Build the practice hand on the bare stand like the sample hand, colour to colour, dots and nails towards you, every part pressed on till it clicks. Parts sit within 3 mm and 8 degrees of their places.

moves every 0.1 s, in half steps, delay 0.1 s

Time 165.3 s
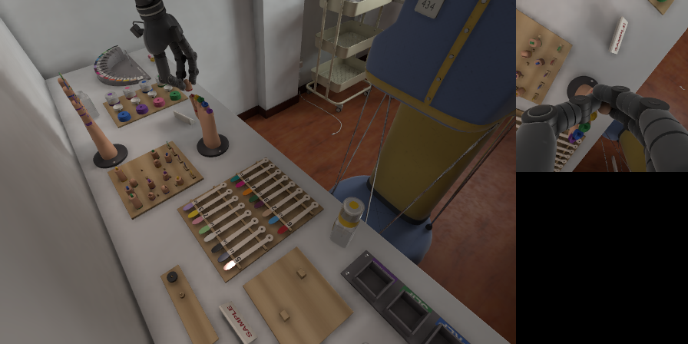C549 R445600421510599509538488592000t500488675i515497673m485520678e471481511

R505504499
hold
Rm500466483
hold
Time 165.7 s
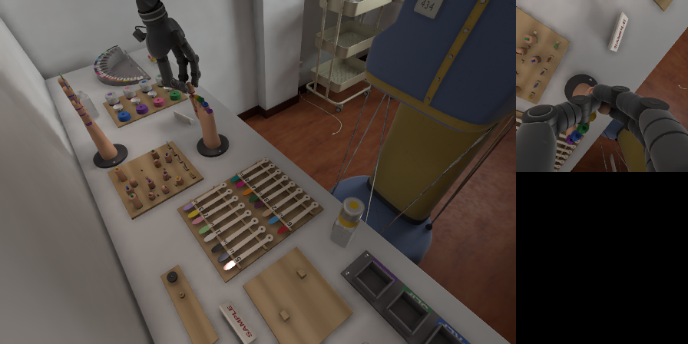C549 R445601421511599510538487592000t500488675i515497673m485520678e470481510

hold
R500500500494504494500
R498502503488508489500
R500504504489506491500
R502506501493502496500
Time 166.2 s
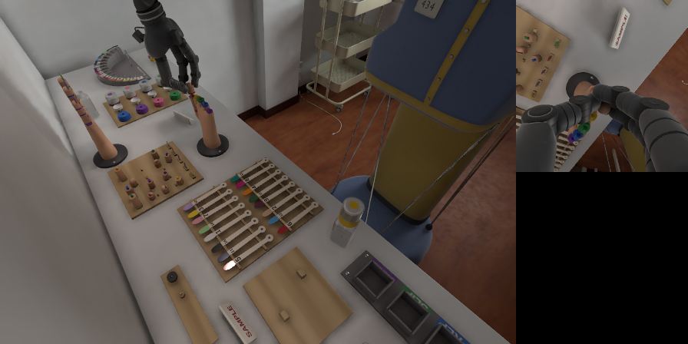C549 R445602421516599505540489591000t500488675i515497673m485520678e470484514

R504506498497494498500
R505506496500490500500
R504510500500506500500
R503512502500520500500t500525487m500465482
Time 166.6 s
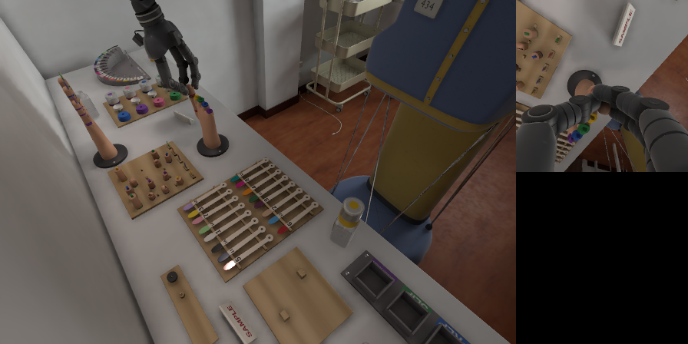C549 R445603421518598503537491592000t500488675i515497673m485520678e470486515

R503514502500504500500
R503516499500482500500
R504518498500488500500
R504518500502506501500t500529483m500471488e497508498
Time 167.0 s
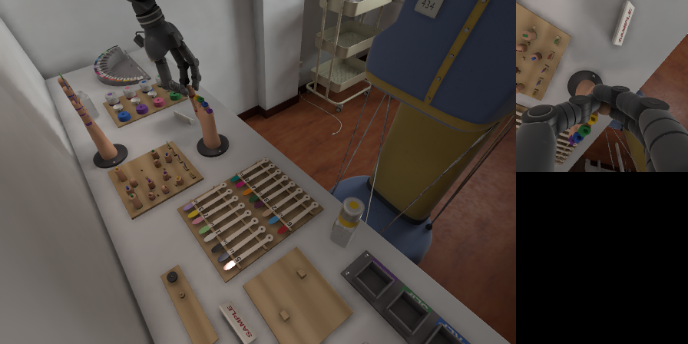C549 R445604421518598502538491592000t500488675i515497673m485520678e470487515

R504516500506510506500
R505510499511504509500
R506508497516500509500
R506508497514500508500
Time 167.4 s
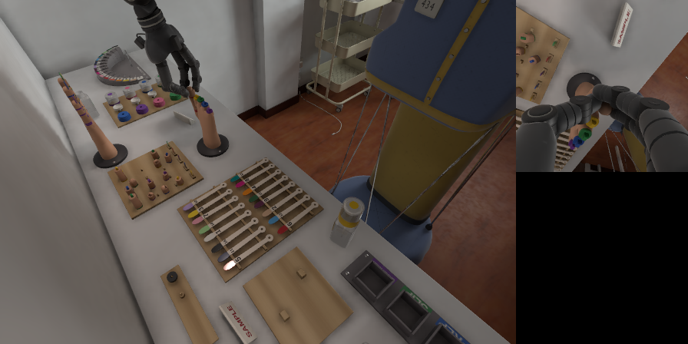C549 R445605421516599506541488590000t500489674i515497673m485521678e469486512

R506508497508500507500
hold
hold
R504504500t500521489i500490495m500476491
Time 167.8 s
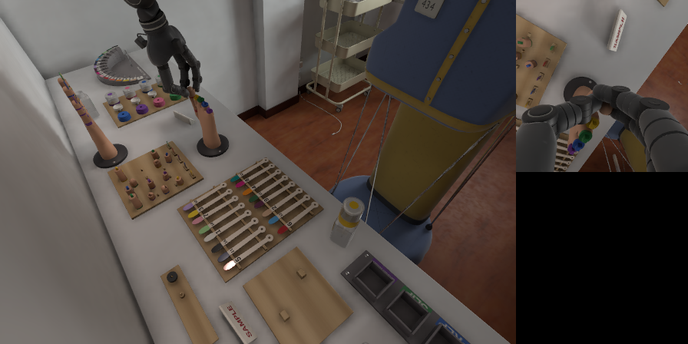C549 R445605421512599512542484589000t500490674i515497673m485521678e469483507

R503498499502500501500t500507497i500497498m500491498
R505498503t500499500i500501500m500501500
R507496504t500498500i500502500m500502500
R507484504t500498500i500503500m500503500
